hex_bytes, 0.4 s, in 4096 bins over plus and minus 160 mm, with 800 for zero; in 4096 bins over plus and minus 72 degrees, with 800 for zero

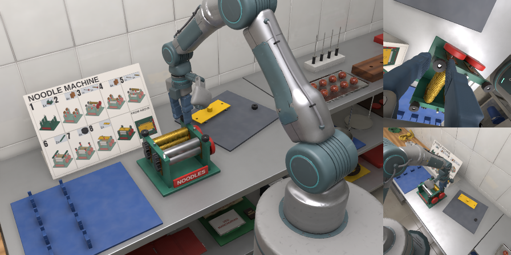R -59 785 1173, 6 100 -6, 70 -8 -71, 34. Base. Camera 928, -3 57 82, 100 5 0

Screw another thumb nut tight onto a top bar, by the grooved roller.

88F7C47F58038782E59E5800800800
